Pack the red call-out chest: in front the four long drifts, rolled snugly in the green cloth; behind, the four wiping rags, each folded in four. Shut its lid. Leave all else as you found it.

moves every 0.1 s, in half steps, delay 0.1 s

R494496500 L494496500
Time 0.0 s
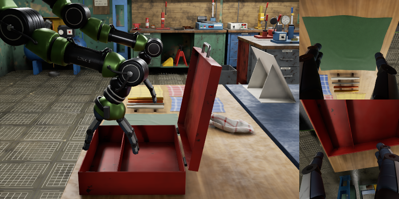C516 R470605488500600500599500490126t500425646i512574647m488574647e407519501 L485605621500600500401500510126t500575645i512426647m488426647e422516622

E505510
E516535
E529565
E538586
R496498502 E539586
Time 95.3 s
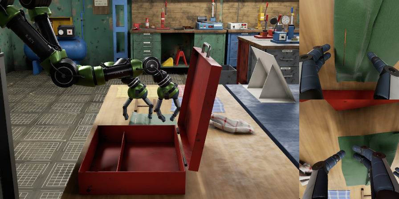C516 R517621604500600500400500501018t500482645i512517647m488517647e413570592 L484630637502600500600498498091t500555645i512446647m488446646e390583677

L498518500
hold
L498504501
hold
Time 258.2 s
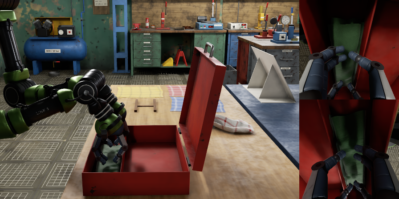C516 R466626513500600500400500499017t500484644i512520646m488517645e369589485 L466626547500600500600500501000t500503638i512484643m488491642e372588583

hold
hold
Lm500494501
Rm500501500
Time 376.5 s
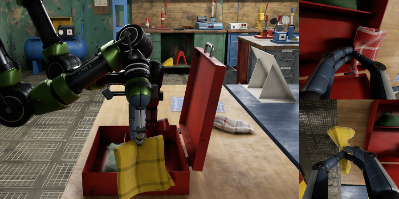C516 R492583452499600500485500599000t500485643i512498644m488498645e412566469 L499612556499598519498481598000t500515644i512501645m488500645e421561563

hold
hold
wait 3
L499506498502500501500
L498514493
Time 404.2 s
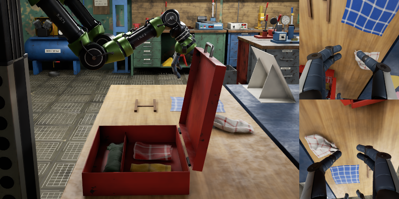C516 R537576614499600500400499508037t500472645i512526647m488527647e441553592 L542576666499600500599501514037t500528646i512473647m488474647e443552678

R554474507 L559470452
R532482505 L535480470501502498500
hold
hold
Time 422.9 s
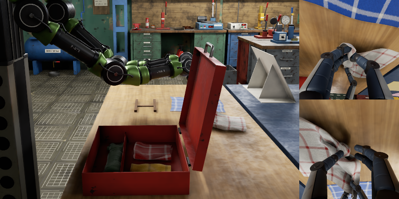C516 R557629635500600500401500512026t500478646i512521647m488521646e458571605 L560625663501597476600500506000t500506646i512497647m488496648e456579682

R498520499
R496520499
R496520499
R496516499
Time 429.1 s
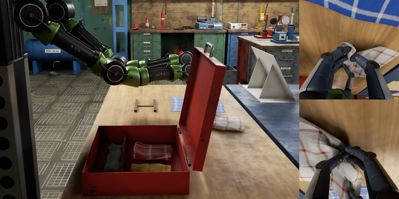C516 R557633635500600500401500512000t500492643i512500645m488501644e458571605 L561623663501597476600500506000t500506646i512497647m488496648e456579682

R481446472t500472503i500529502m500531502 L492458492510500501500
R475450464t500481501i500523500m500523501 L489458493510500501500
R468460452 L486460492510500501500
R465464445499498502500 L481462493512500501500
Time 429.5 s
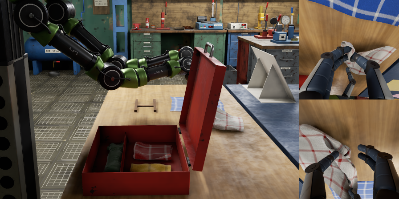C516 R554625630501600500401501512049t500465646i512531647m488532647e455575602 L560617662501598481600500506000t500506646i512497647m488496648e457579680

R461470439 L478462490512500501500
R459474439 L474462489512500501500
R458478443500498500500 L470460490510500501500
R459480445 L466456489510502501500
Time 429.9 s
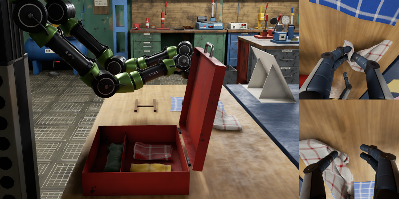C516 R548621621500600500401500511054t500463645i512535646m488535647e450582597 L556611660500599488600500506000t500506646i512497647m488496648e456579678

R457484451 L462454488512502501500
R457486453 L458450486512502501500
R456490455 L454448485512502501500
R457490459 L452446485510502501500
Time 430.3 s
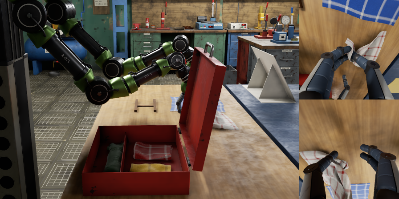C516 R541618613501600500401501511055t500463645i512535646m488535647e445588593 L551604659500600494600500506000t500506646i512497647m488496648e454581676

R461492467 L456452486510502501500
R468494473 L463460490
R479498484 L475474493
hold
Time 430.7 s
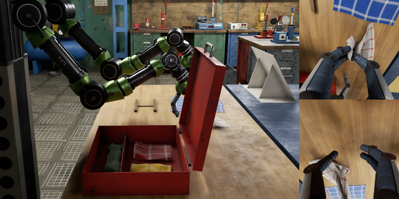C516 R536617608500600500401500511055t500463645i512535646m488535647e440592590 L544597657500600499600500505000t500506646i512497647m488496648e452582673

L494494498502500501500
L498498501
hold
hold
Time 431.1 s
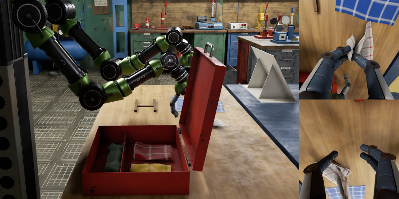C516 R535617607500600500401500511055t500463645i512535646m488535647e439593589 L543596656500600500600500505000t500506646i512497647m488496648e452582673

hold
L498498499
R498498501
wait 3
R498494499 L498496499
R498484499e504484501 L498486501e502484501
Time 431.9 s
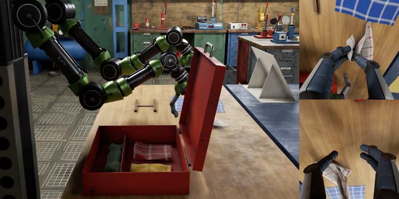C516 R535617607500600500401500511055t500463645i512535646m488535647e439593589 L543596656500600500600500505000t500506646i512497647m488496648e452582673

R498470499e504468501 L498470501e502468501
R498452499e504450501 L498450501e502452501
R498438501e506442502 L496436499e504440499
R498430501e508438502 L496430499e506436500
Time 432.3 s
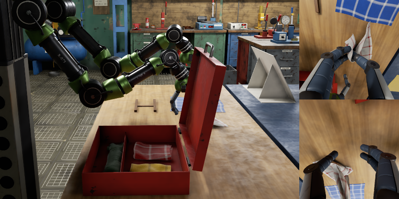C516 R535613607500600500401500511055t500463645i512535646m488535647e439589589 L543592657500600500600500505000t500506646i512497647m488496648e452578673

R498432501e506438502 L496434499e506438500
R498436499e506440502 L498436499e504438499
R498442499e504440501 L498440499e504440501
R498442499e504440501 L498440499e504440501
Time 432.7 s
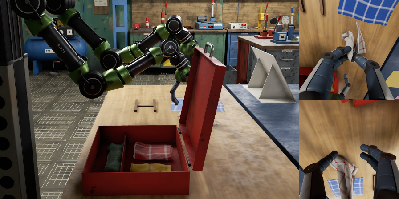C516 R535603607500600500401500511055t500463645i512535646m488535647e439579590 L543582656500600500600500505000t500506646i512497647m488496648e452569672

R498442499e504440501 L498442501e502440501
R496442499e504440501 L498442501e502440501
R496442499e504440501 L498442501e502440501
R498448499e502442501 L498448499e500442500
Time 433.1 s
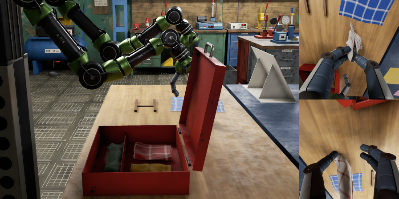C516 R535593607500600500401500511055t500463645i512535646m488535647e439570589 L543572656500600500600500505000t500506646i512497647m488496648e452559672

R498458499e500446500 L498458499e498448501
hold
hold
R498496501
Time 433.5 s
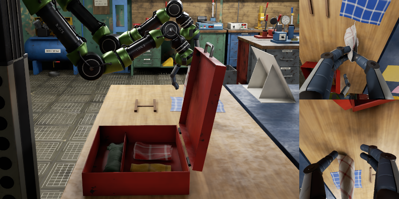C516 R535586607500600500401500511055t500463645i512535646m488535647e439562589 L543565656500600500600500505000t500506646i512497647m488496648e452551673

hold
hold
hold
L496496501
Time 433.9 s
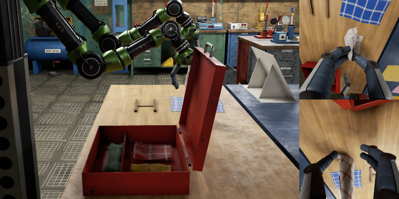C516 R535586607500600500401500511055t500463645i512535646m488535647e439561589 L543565656500600500600500505000t500506646i512497647m488496648e452551673

hold
hold
hold
hold
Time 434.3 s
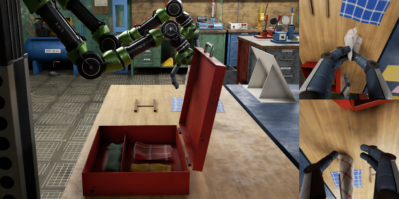C516 R535586607500600500401500511055t500463645i512535646m488535647e439561589 L543565657500600500600500505000t500506646i512497647m488496648e452551673

hold
hold
hold
hold
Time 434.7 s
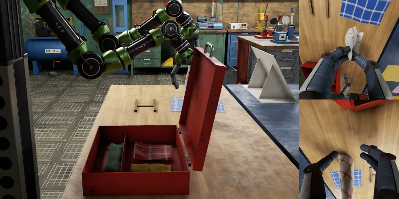C516 R535586607500600500401500511055t500463645i512535646m488535647e439561589 L543565657500600500600500505000t500506646i512497647m488496648e452551673

hold
hold
hold
hold
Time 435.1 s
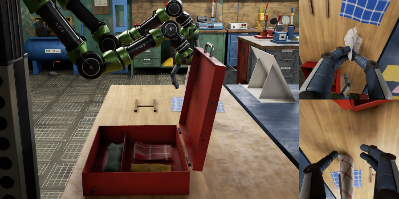C516 R535586607500600500401500511055t500463645i512535646m488535647e439561589 L543565657500600500600500505000t500506646i512497647m488496648e452551673

hold
hold
hold
hold
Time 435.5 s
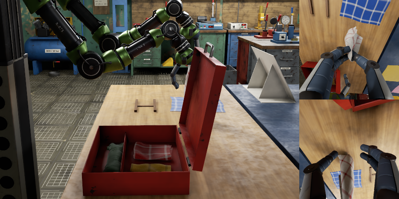C516 R535586607500600500401500511055t500463645i512535646m488535647e439561589 L543565657500600500600500505000t500506646i512497647m488496648e452551673

hold
hold
hold
hold
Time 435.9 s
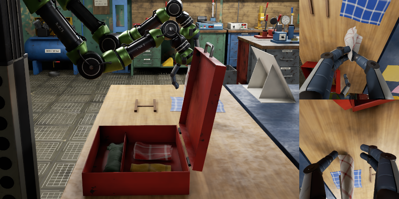C516 R535586607500600500401500511055t500463645i512535646m488535647e439561589 L543565657500600500600500505000t500506646i512497647m488496648e452551673

hold
hold
hold
hold
L484500498
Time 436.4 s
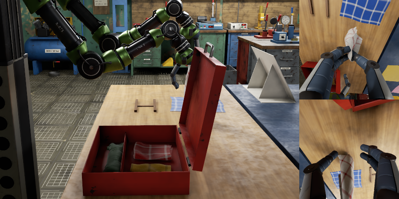C516 R535586607500600500401500511055t500463645i512535646m488535647e439561589 L543565657500600500600500505000t500506646i512497647m488496648e452551673

L468502495
L446510492500502500500
L430514491
L422522489
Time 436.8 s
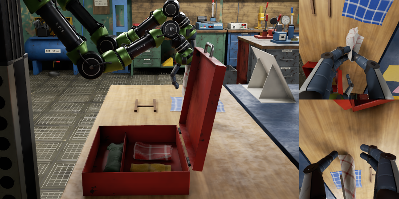C516 R535586607500600500401500511055t500463645i512535646m488535647e439561589 L538566656500600500600500504000t500506646i512497647m488496648e449553673

L422528489500502500500
L426536490
R498498499 L430544491
L432552492
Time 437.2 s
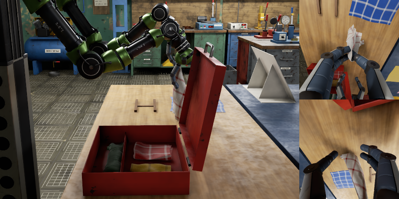C516 R535586607500600500401500511055t500463645i512535646m488535647e439561589 L526571654500600500600500503000t500506646i512497647m488496648e439561673

L434558492
L436562493
L436564493
L438564491
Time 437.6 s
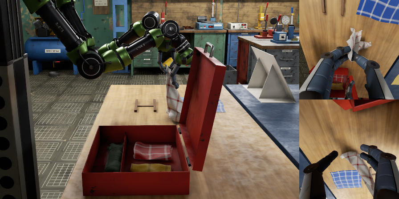C516 R535586607500600500401500511055t500463645i512535646m488535647e439561589 L516580653500600500600500503000t500506646i512497647m488496648e428567675

L440562492
L441562494
L441562494
L441564494
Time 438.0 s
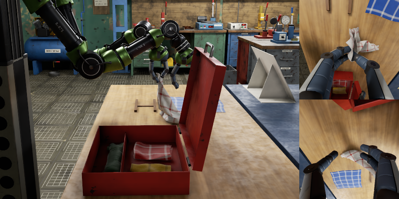C516 R535586607500600500401500511055t500463645i512535646m488535647e439561589 L507590652500600500600500503000t500506646i512497647m488496648e417572677

L441564494
L444566493
L446566493
L447568496
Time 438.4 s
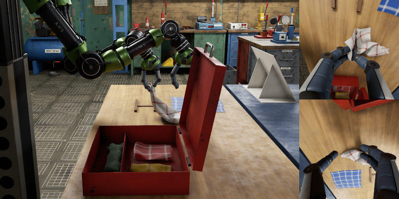C516 R535586607500600500401500511055t500463645i512535646m488535647e439561589 L498601651500600500600500503000t500506646i512497647m488496648e406575680

L449566496
L455558496
L466546497
L478530498
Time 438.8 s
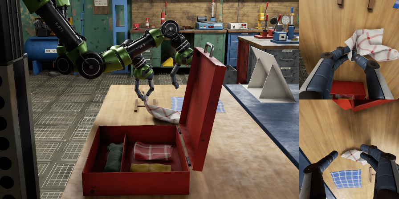C516 R535586607500600500401500511055t500463645i512535646m488535647e439561589 L490611650500600500600500503000t500506646i512497647m488496648e396576684

hold
hold
hold
hold
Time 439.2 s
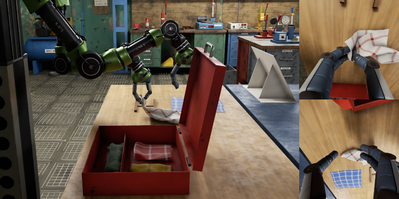C516 R535586607500600500401500511055t500463645i512535646m488535647e439561589 L488614650500600500600500503000t500506646i512497647m488496648e394577685

hold
R488504497500504500500 L504490501500494500500
R479510494501508498500 L512482501500486500500
R467520491501514496500 L525470501500474500500
R458528488500518494500 L534464503500464500500
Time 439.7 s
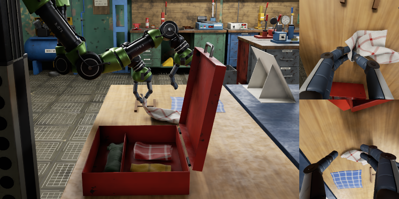C516 R534587607501600500401501513055t500463645i512535646m488535647e438562589 L489613650500600500600500507000t500506646i512497647m488496648e395577684

R451534489500520494500 L541458503500458500500
R447536490500520494500 L542458505502456501500
R446538492500522494500 L542458505502456501500
R445538495502522494500 L542462505502456501500
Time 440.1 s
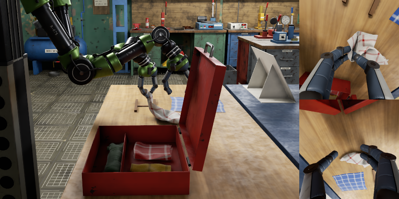C516 R526592605504600500403504524055t500463645i512535646m488535647e430567588 L496607651500600500595500530000t500506646i512497647m488496648e402576681

R446540500502524494500 L544464506501454498500
R445540504502524492500 L543466508501454498500
R446540508503528490500 L545466508499454496500
R445542512503528490500 L545468510499456496500
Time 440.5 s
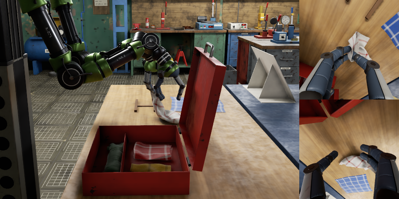C516 R518599605508600500407508537055t500463645i512535646m488535647e420571586 L503601652500600500585500553000t500506646i512497647m488496648e412573676

R444542514503530488500 L545470510499456496500
R446544516505530489500 L544472512499456496500
R445544518505530489500 L544474512499456496500
R447546521505530489500 L544476512499456496500
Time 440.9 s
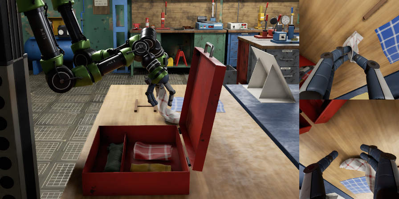C516 R510606607515599501415512552055t500463645i512535646m488535647e410574585 L511597653503600499569499572000t500506646i512496647m488497648e421570673

R448546523505530491500 L543478510499456496500
R452546524505532489500 L543480510499456496500
R455544529505532489500 L541482509499456496500
R456544532508534488500 L539484509497456495500
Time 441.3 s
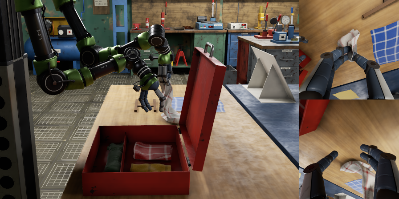C516 R502614611521598500426515566055t500463645i512535646m488535647e402576583 L518593655505600500550498587000t500506646i512496647m488497647e429566671

R460544541509536488500 L539484509497456495500
R461544545512536487500 L538486506497456495500
R465544553510536486500 L536488506497456495500
R466542555510534486500 L534490505497456495500
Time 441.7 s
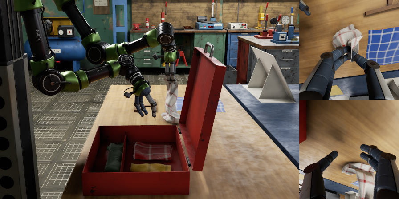C516 R496621617528596501442516580055t500463645i512535646m488535647e399576583 L525591656508600500527498596000t500506646i512496647m488497647e437561669

R474536551509530490500 L530492504497462495500
R478528542508524492500 L522492504497470495500
R486518527505516495500 L512494501499482498500
L504496501
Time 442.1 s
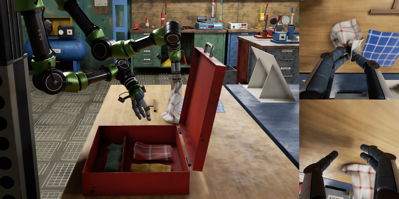C516 R492627625534594500457515589055t500463645i512535646m488535647e399576585 L530590657510599500506499600000t500506645i512496647m488498647e444556667

hold
hold
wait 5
R498492499e502494501 L498494499e502492501
R498480499e502480501 L498480499e502480501
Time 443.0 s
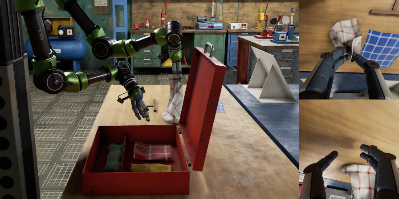C516 R491628626534594500459515590055t500463645i512535646m488535647e400576586 L531590657510599500504500600000t500506645i512496647m488498647e445555667

R498462499e502464501 L498462499e502462501
R498446499e502452501 L498444501e504448499
R498434499e501446502 L498432501e504442499
R498436499e501444502 L498434501e504442499
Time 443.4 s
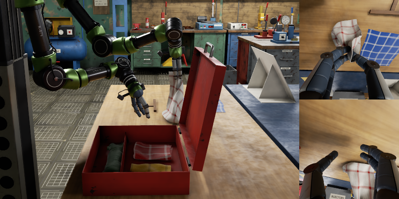C516 R492623626534594500459515590055t500463645i512535646m488535647e400571586 L531585657510599500504500600000t500506645i512496647m488498647e445551667

R498438499e501444502 L498438499e504442499
R498442499e501444502 L498442499500498500500e502442499
R498442499e501444502 L498444499e502442501
R498444499e501444502 L496444499e502444501
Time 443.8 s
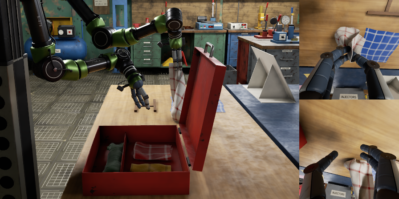C516 R491613626534594500459515590055t500463645i512535646m488535647e400563586 L531575657510599500504500600000t500506645i512496647m488498647e445542667

R498448501e501444502 L496448501e500444500
R498456501e503444503 L496456501e498446501
R498472501e503458503 L498470501e499460502
R498486499
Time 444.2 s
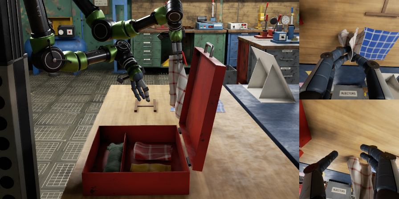C516 R491604626534594500459515590055t500463645i512535646m488535647e400554586 L531567657510599500504500600000t500506645i512496647m488498647e445533667

L498494499
hold
hold
hold
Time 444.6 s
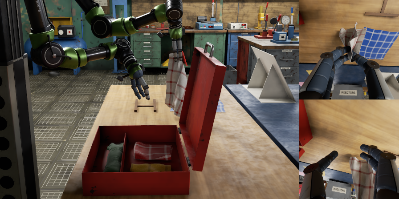C516 R491603626534594500459515590055t500463645i512535646m488535647e400551586 L531565657510599500504500600000t500506645i512496647m488498647e445530667

hold
hold
hold
hold
